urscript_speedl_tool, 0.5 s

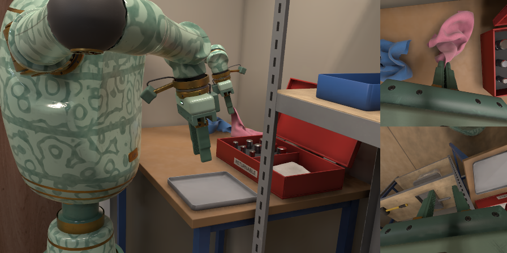R 35 253 786, 19 98 5, -28 0 96, 38. L 168 325 1532, 32 95 4, 7 2 -100, 2. Base. Camera 449, 1 25 97, 100 -5 0

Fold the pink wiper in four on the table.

speedl(in_tool([0.000, 0.000, 0.000, 0.00, 0.00, 0.00]), a=5) # right
rq_move(167) # right
speedl(in_tool([0.010, 0.035, -0.135, -0.13, -0.32, 0.50]), a=5) # left
rq_move(255) # left
set_base([0.000, 0.000, 0.000])
